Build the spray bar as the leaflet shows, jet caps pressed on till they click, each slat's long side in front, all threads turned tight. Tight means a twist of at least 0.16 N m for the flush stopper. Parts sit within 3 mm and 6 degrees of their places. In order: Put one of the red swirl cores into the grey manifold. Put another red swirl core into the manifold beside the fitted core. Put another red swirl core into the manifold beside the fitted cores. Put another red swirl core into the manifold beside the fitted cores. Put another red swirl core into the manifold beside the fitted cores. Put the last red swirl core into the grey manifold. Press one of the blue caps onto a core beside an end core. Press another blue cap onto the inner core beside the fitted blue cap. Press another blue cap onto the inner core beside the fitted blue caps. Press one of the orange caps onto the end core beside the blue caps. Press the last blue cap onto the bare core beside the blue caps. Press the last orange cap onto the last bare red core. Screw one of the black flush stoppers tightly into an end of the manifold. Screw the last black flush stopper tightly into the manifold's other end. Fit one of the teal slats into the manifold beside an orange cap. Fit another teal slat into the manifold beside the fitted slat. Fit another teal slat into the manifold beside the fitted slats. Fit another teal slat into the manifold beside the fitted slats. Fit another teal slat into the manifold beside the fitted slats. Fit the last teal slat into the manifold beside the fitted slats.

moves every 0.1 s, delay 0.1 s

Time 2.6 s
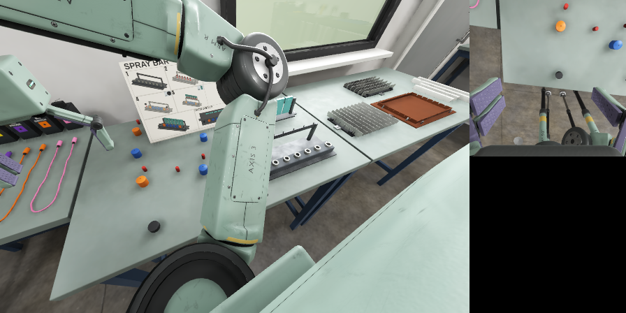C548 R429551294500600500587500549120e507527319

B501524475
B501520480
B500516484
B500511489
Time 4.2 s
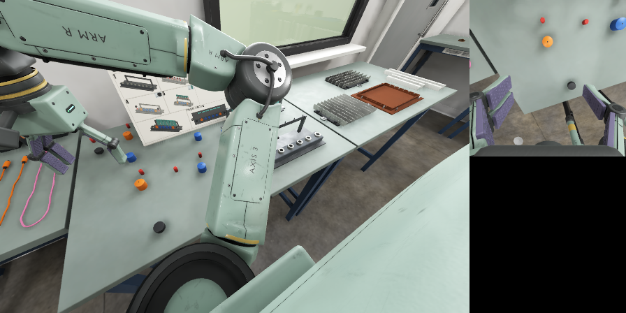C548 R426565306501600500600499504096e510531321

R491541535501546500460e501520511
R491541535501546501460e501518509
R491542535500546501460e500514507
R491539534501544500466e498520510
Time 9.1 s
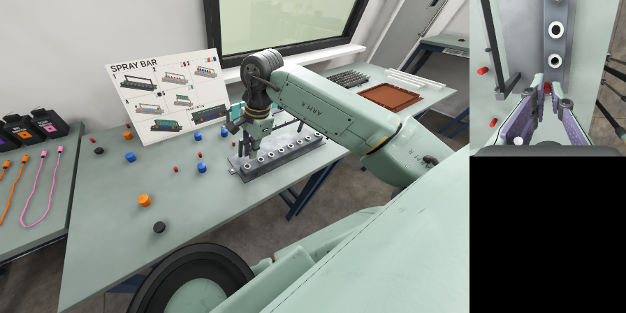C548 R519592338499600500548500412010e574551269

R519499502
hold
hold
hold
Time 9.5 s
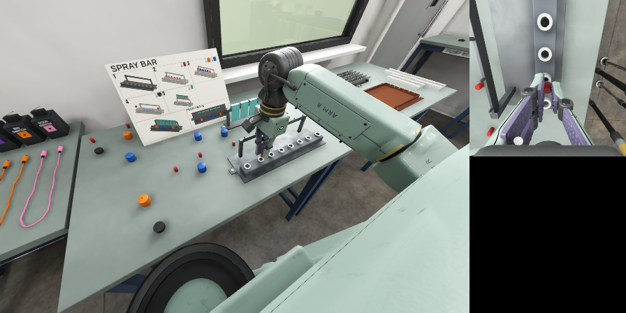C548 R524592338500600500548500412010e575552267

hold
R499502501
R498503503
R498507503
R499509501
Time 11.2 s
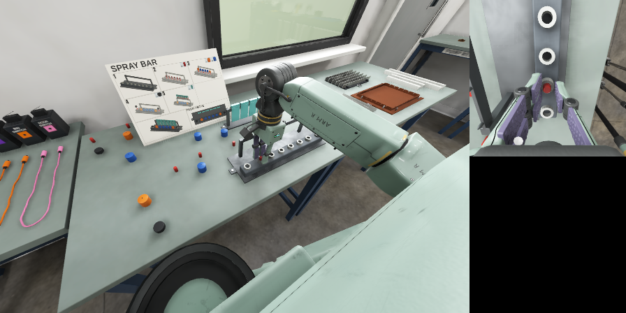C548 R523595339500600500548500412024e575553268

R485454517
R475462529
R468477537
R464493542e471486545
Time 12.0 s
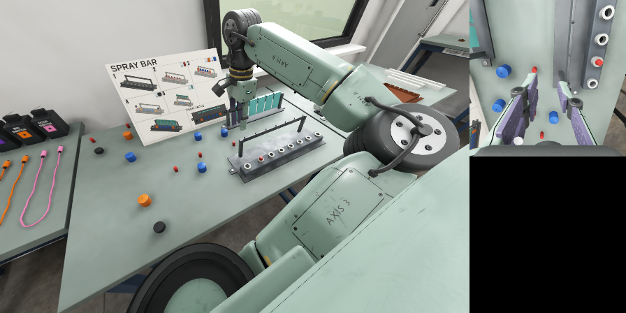C548 R504581363500600499548499412030e559542295

R493533508
R498519502
R500508501
hold
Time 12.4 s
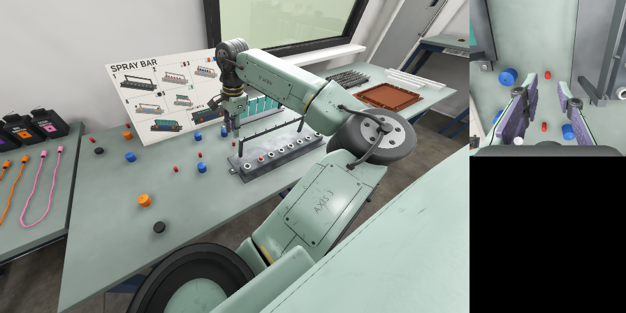C548 R500594368500600500548499412030e557548300

hold
R500510499
R500520499
R500524499
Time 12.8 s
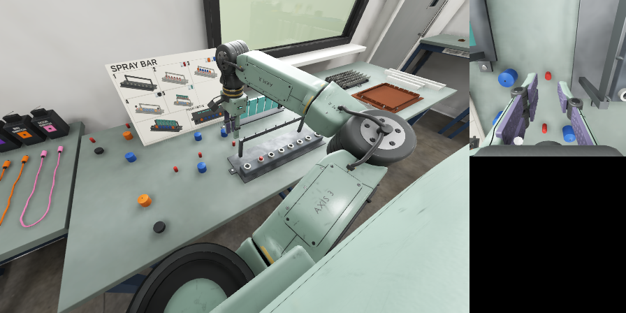C548 R500597367500600500548500412030e558550300

R501522500
R500517500
R500512500
hold
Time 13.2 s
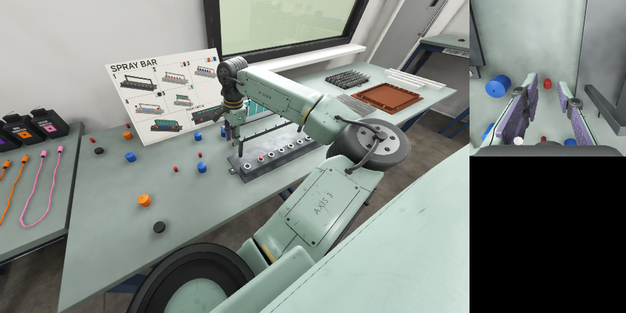C548 R500605367500600500548500412030e559553300

R500502500
R500500500
R500500500500500501470
hold
hold
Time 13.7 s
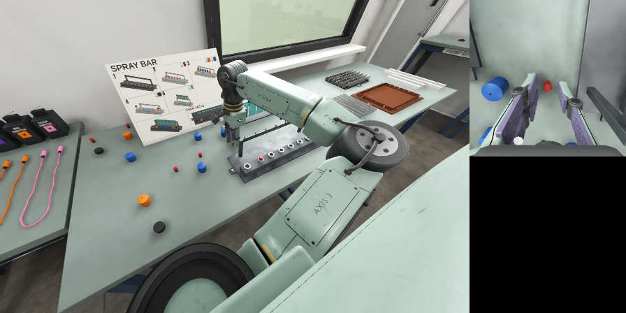C548 R500606367500600500548500412030e560554300

hold
hold
hold
hold
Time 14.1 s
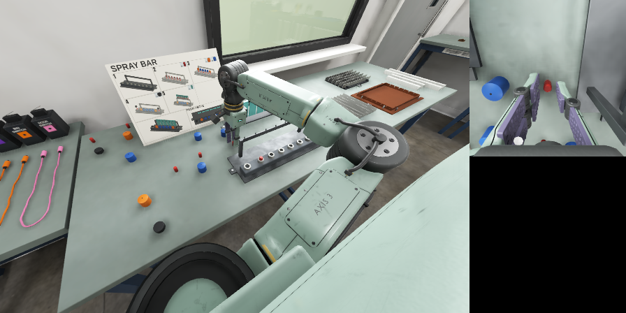C548 R500606367499600500548500412021e560554300

hold
hold
hold
hold
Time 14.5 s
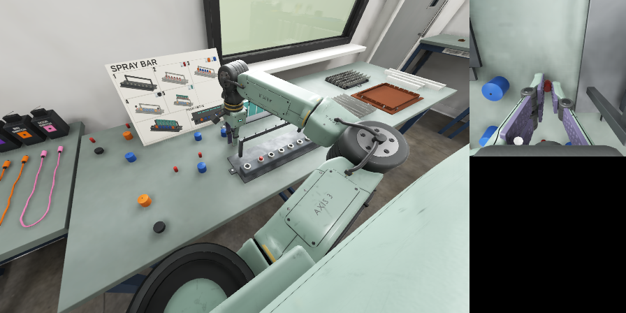C548 R500606367499600500548500412010e560554300

hold
R500486500
R501471499
R505456497
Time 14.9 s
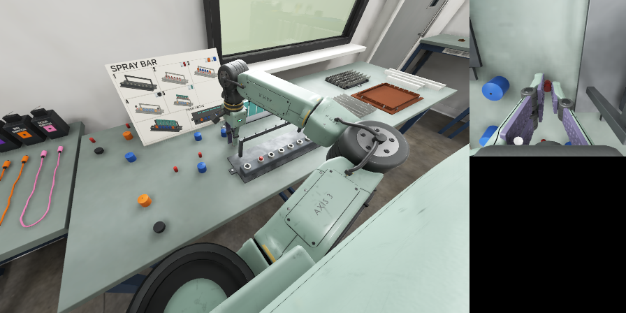C548 R500604367499600500548500412010e560553300

R510449494
R518450488
R527455482
R536466476
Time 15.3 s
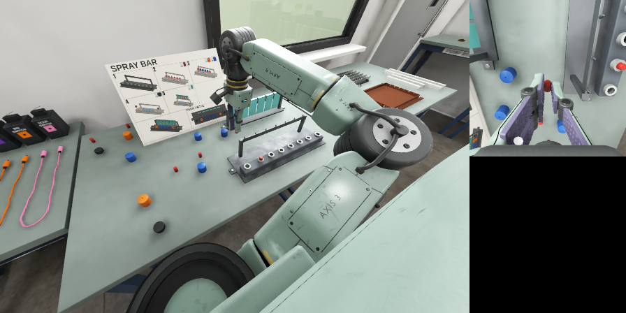C548 R504585365499600500548501412010e559545296

R542480472
R547494470
R545507470e523508459
R540524474499500499500
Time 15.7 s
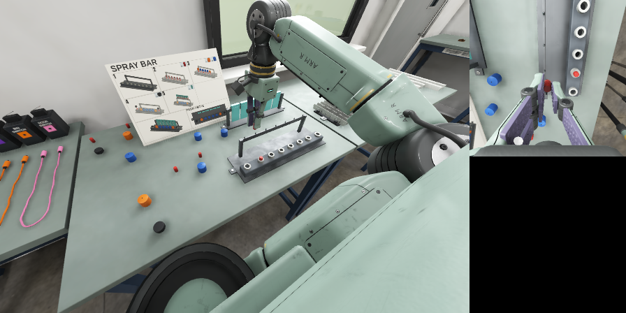C548 R520575354499600501548501412010e567543282

R530536480
R518539488e511513478
R508531495e505502484
R502517498e501496491
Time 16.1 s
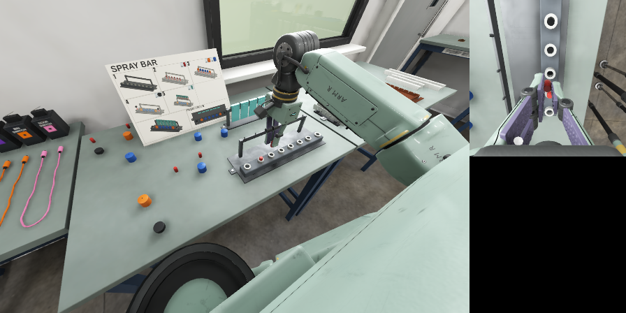C548 R533588345500600500548500412010e574550268

hold
hold
hold
hold
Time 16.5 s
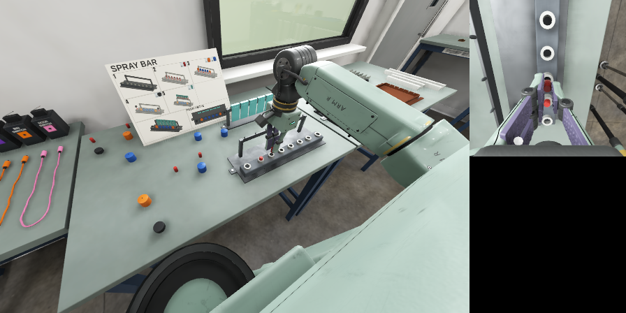C548 R533592345500600500548500412010e574549266

R500504501
R500507501
R500510500
R500509500
R500510500
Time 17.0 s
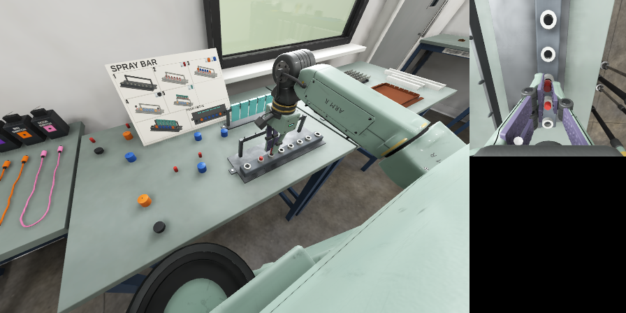C548 R533595345500600500548500412010e575550266

R500510500500500500512
hold
R500502500
hold
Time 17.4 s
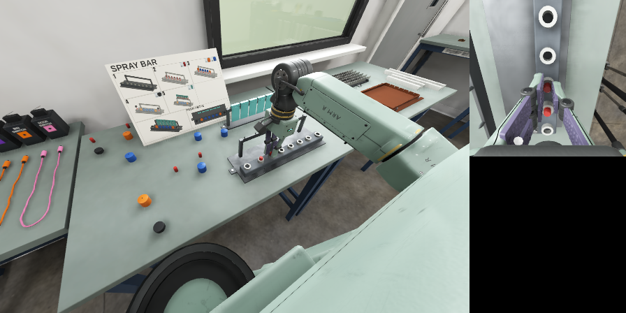C548 R533598345500600500548500412014e575552266

hold
hold
R499486500500500500508
R496471501
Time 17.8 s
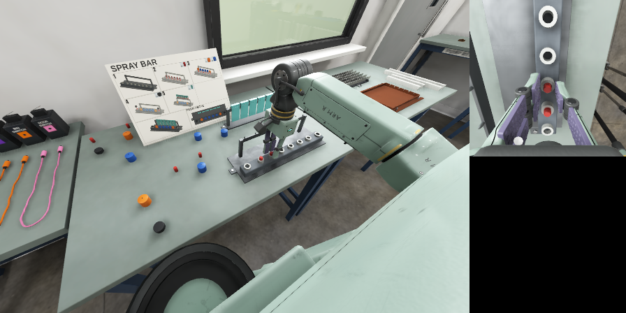C548 R533598345500600500548500412022e575552266

R485461502
R473461503
R459469504
R449481506e484490532
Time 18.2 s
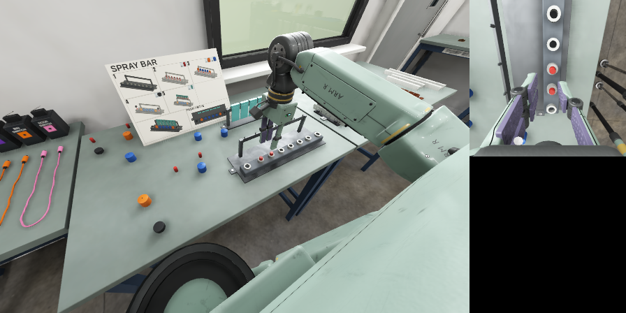C548 R526582346500600500548500412030e570542272

R444494506e484499537
R443501507
R443504506e479499538
R443506506e478506541
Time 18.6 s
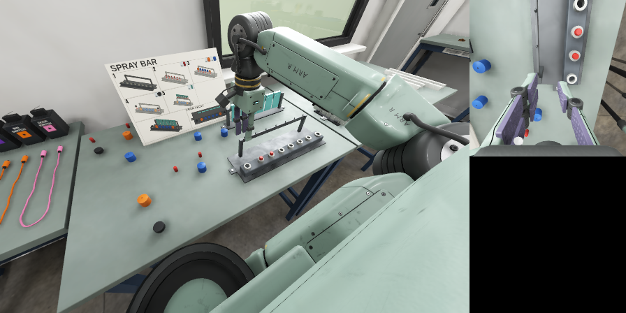C548 R506579348500600500548500412030e565541284

R444508506e476506540
R443511507
R447517506
R453523505
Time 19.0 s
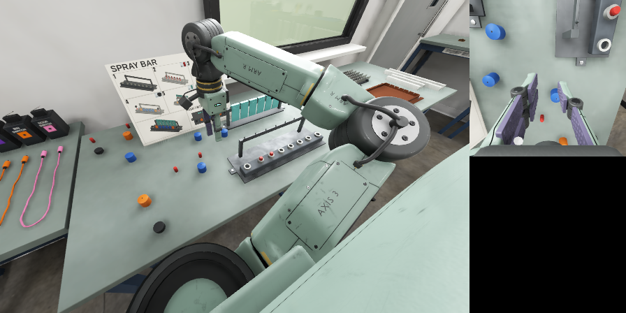C548 R482583351501600500548499412030e554542300

R467527504
R482526502
R494516500
hold
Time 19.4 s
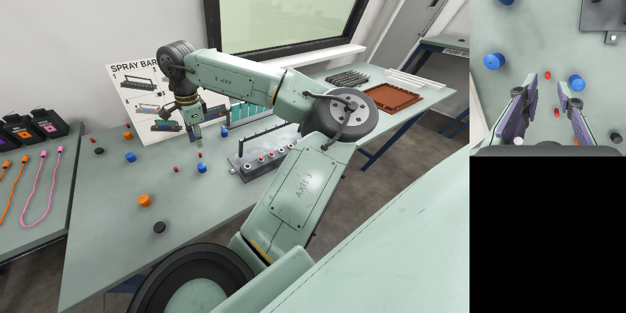C548 R468593352501600499548499412030e546544310

R500500500
hold
R500502500
R501510500
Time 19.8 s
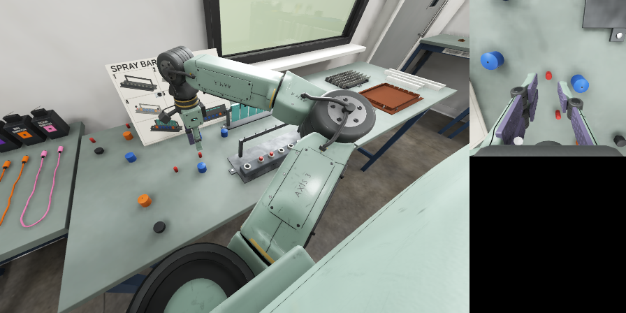C548 R467595353500600500548500412030e546545310

R501519499
R501523499
R500522500
R500517500
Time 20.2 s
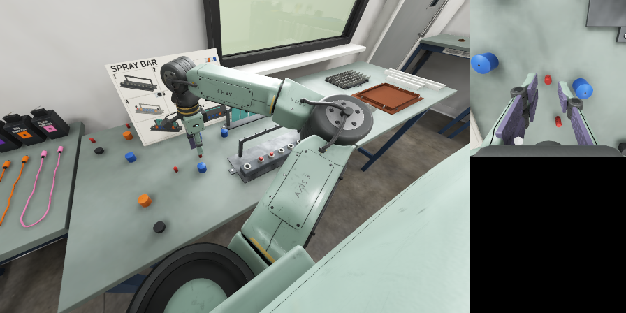C548 R467601352500600500548500412030e547548310

R500512500
hold
hold
R500500500
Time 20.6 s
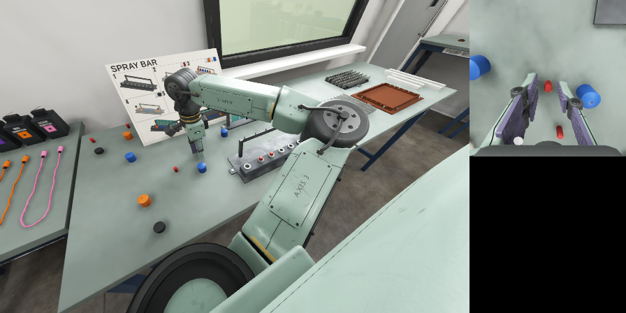C548 R467606352500600500548500412030e548550311

R500500500501500500470
hold
hold
hold
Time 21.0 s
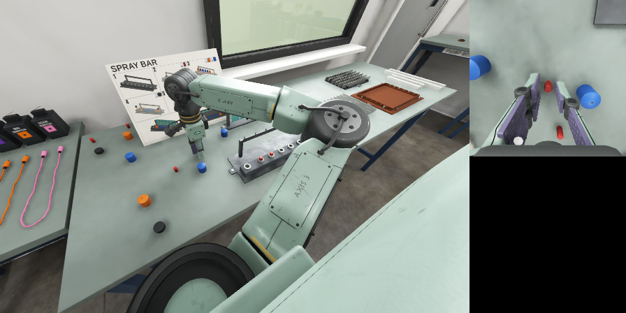C548 R467606352500600501548501412019e548550311

hold
hold
hold
hold
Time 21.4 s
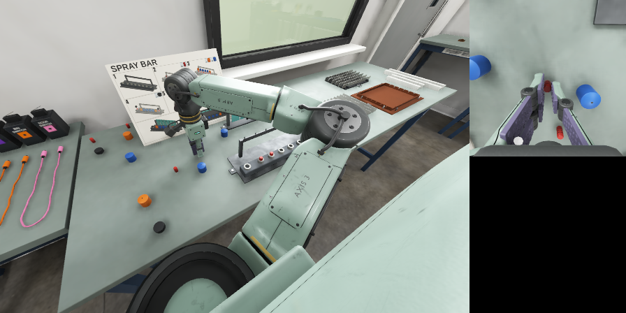C548 R467606352500600501548501412010e548550311

hold
hold
R501487500
R502473500
R506459500
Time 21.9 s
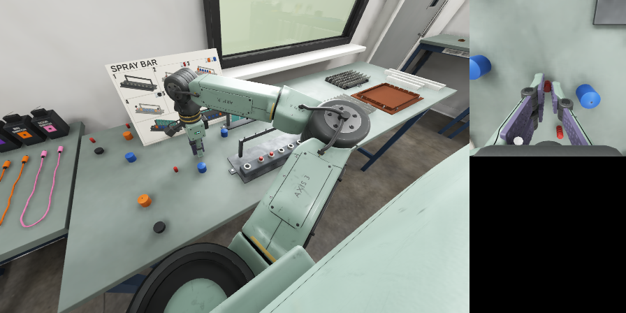C548 R468605352500600501548501412010e548549310

R512454500499500500500
R523454499
R533460499
R543469499
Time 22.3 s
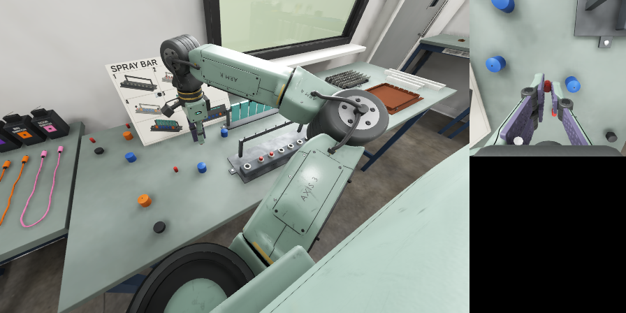C548 R474585352500600500548500412010e551541304

R549480499
R553490500
R554496500e524507472
R556499499e523508471
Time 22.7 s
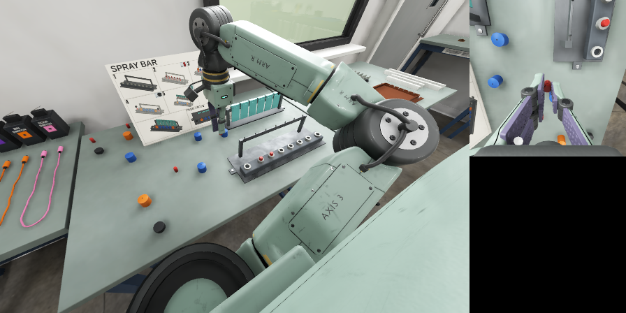C548 R492577352499600500548501413010e558542296

R556500499e521509472
R554501499e517502470
R555502499e514495467
R554505499e513499470
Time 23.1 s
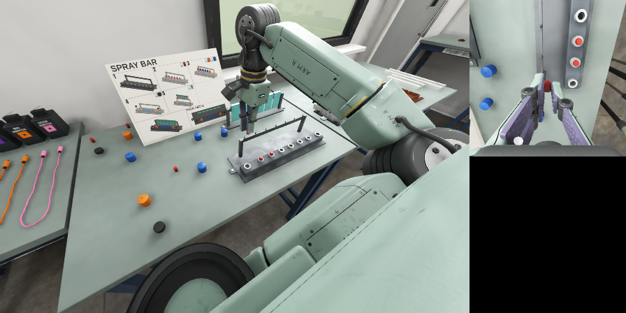C548 R515577351499600500548500412010e567545283

R553511499
R548521499
R540529500e509505478
R526531500e506502482
